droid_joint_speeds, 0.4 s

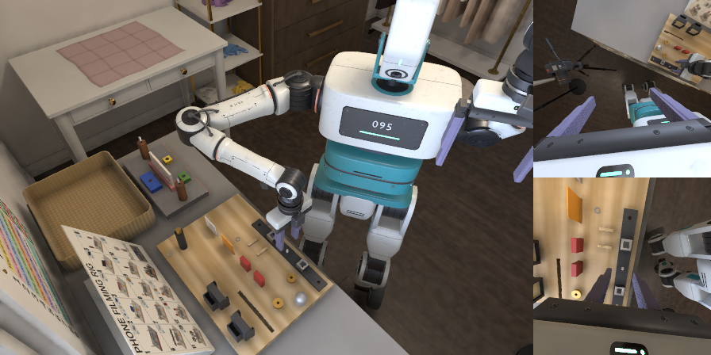R joints 86 50 -102 130 -102 81 22, 326 -181 97, 0 -1 -100, -86 52 0, 49. L joints 162 33 -117 90 147 -109 52, 325 183 536, 0 0 -100, 0 -100 0, 128. Torso joints 385. Base. Camera 915 -40 1052, -63 -22 -75, -32 95 -1

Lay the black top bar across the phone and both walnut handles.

[-0.09, -0.05, -0.05, -0.06, -0.11, -0.06, 0.00, 0.62, 0.00, 0.00, 0.00, 0.00, 0.00, 0.00, 0.00, 0.00, 0.000, 0.000, 0.000, 0.000]
